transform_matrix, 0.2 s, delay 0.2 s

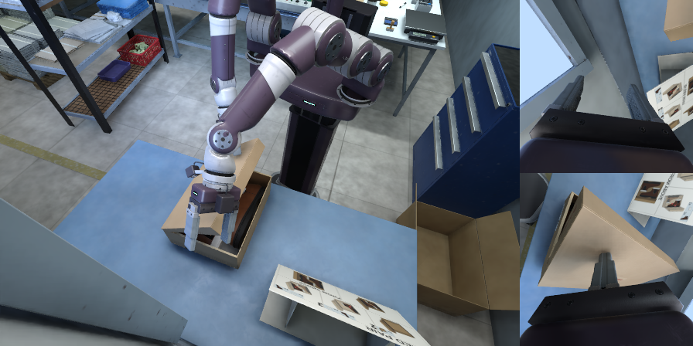R 400 -51 1078, 29 43 -86, 49 70 52, 0. L 712 124 1190, 64 26 -73, -75 40 -52, 78. Base. Camera 832 322 1727, -50 -32 -80, -58 82 4
right matrix: -0.822 0.487 0.294 0.400 0.569 0.703 0.426 -0.051 0.001 0.518 -0.855 1.078; gripper: 0.000
left matrix: -0.158 -0.754 0.637 0.712 -0.877 0.404 0.260 0.124 -0.453 -0.518 -0.725 1.190; gripper: 0.078
base: 0.000 0.000 0.000

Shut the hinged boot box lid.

right matrix: -0.822 0.495 0.280 0.389 0.569 0.715 0.406 -0.010 0.001 0.493 -0.870 1.016
left matrix: -0.158 -0.754 0.638 0.712 -0.877 0.404 0.260 0.125 -0.454 -0.518 -0.725 1.190
